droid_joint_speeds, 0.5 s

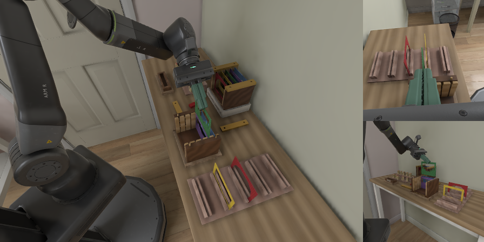R joints 16 35 90 -50 88 -48, 414 -325 226, -54 -65 -54, -77 64 -1, 1. Torso joints 394. Camera 102 -472 576, 51 37 -78, 53 -84 -6

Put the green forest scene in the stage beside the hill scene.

[-0.07, -0.03, 0.05, 0.04, 0.03, 0.05, 1.00, 0.000]
